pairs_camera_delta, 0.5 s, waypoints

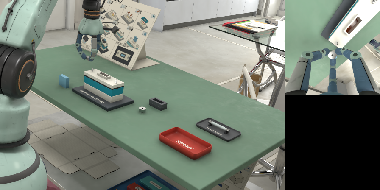R -199 -146 1576, -10 91 40, -59 27 -76, 19, tips 0 -17 146, 15 8 146, -15 10 147. Base. Camera 629, 10 -91 -40

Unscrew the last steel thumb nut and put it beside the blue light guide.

position x=-42 y=+21 z=+58 rotation rx=-6.0 ry=+54.0 rz=+23.7 grip=-15 thumb thumb_x=+0 thumb_y=+8 thumb_z=-4 index index_x=-13 index_y=-5 index_z=-6 middle middle_x=+12 middle_y=-7 middle_z=-6 | base forward=+0 left=+0 turn_left=+0.0
